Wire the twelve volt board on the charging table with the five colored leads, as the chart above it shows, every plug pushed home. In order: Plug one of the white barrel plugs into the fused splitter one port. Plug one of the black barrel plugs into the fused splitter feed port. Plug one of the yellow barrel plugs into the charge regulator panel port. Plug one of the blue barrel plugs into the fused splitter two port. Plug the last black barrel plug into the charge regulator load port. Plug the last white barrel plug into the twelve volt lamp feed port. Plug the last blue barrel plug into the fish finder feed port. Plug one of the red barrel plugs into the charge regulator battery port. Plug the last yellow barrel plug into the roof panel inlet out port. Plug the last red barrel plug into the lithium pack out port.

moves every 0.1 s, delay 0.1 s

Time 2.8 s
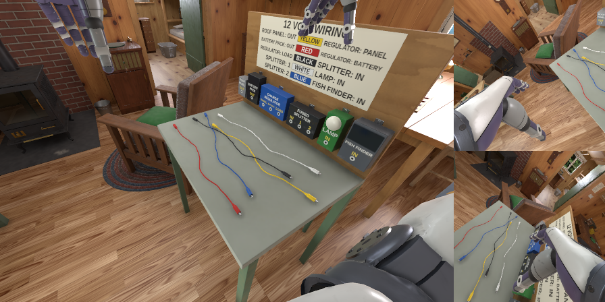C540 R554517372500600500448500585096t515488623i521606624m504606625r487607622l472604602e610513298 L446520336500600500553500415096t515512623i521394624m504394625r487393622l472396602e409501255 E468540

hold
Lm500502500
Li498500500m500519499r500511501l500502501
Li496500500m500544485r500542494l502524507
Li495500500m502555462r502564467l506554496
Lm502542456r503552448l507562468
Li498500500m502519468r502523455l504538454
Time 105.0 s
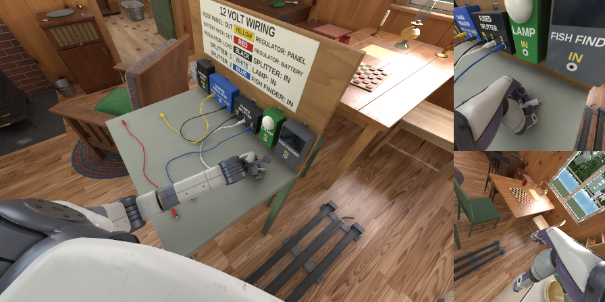C550 R650514266500600500541500591096t515488623i521606624m504606625r487607622l472604602e620509178 L531655353552586501501500400000t518465606i519444607m506456569r490460561l479461555e430623295 E524550

hold
Lm500500497r500499497l500499498
hold
Lm500500497l500499498
Lm500499498r499499498
L498496500
L497489499
L497484498t501485491i503515491m500499499r500498499l500499499
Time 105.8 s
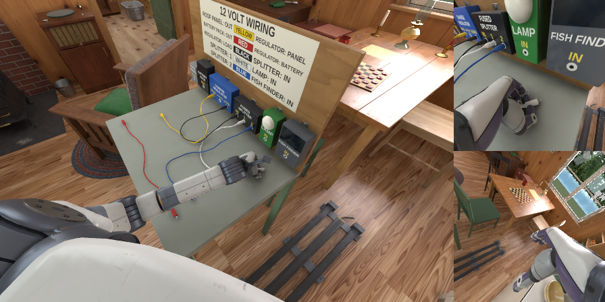C550 R650514266500600500541500591096t515488623i521606624m504606625r487607622l472604602e620509178 L531654353551586500501500400000t518465606i519444607m506456563r490459557l479459551e430623295 E524550

L497482497500498500500t501489494i502511494
L497478497500494501500t500493496i501508496m500499499
L495472496500489501500
L492464498500483502500t501491495i502509495e517503502
L488460501499478503500t501489494i502510494e524502506
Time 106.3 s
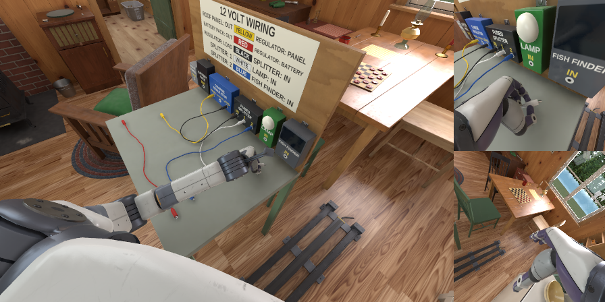C550 R650514266500600500541500591096t515488623i521606624m504606625r487607622l472604602e620509178 L529643352551586505510500400002t518466606i519444607m506454562r490457556l478458551e431624295 E524550

L481467514499477503500t502487493i503512493e522500510
L477480526499479503500t502486492i503514492e516497511
L485495529499481503500t502484491i503515491
L498505524499482503500t501485491i503514491
L509512516499485502500t501488493i502512493
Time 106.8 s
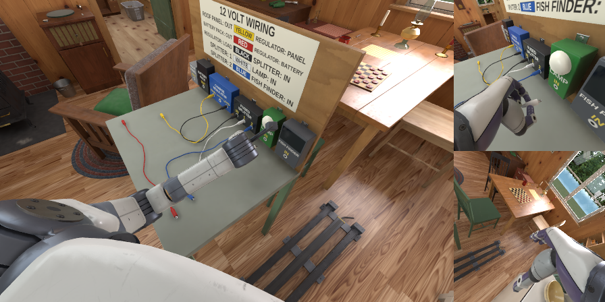C550 R650514266500600500541500591096t515488623i521606624m504606625r487607622l472604602e620509178 L520630359543588520543500410001t518466606i519444608m506454562r490457556l478458551e441623299 E524550

L513513510499488502500t501486492i502514491
L509509506t501487493i501513492
L503503502t501491496i498509495
Lt502492496i499508496
hold
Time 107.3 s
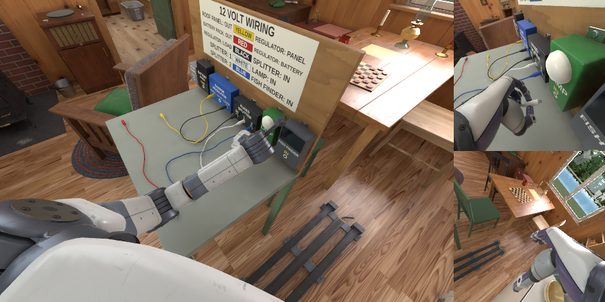C550 R650514266500600500541500591096t515488623i521606624m504606625r487607622l472604602e620509178 L523635366535590527560500420001t517466606i520444608m506454562r490457556l478458551e451623300 E524550

Li502507496
L501500500500499500500
L500500500
hold
hold
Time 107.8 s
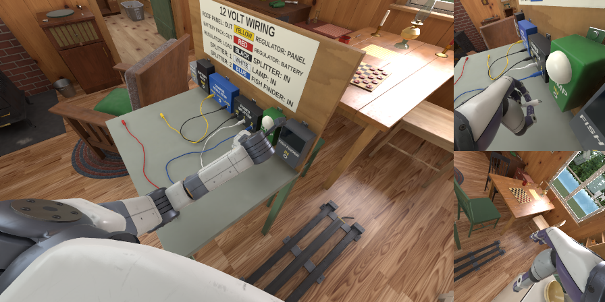C550 R650514266500600500541500591096t515488623i521606624m504606625r487607622l472604602e620509178 L523635366535590527561500421002t518466606i520444608m506454562r490457556l478458551e452623300 E524550

hold
L506500505500499499500t502491495i500509495
L512500509501498499500
L515500511501497499500
L514501510501497499500
L511500508
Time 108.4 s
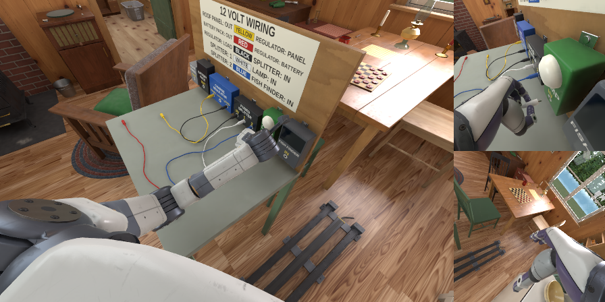C550 R650514266500600500541500591096t515488623i521606624m504606625r487607622l472604602e620509178 L527635368535589528562500422002t518466606i519444608m506454562r490457556l478458551e456622301 E524550

L508499506
L507499505e505496506
L506500504
Lt502489495i502510494
Lt503487493i503512492
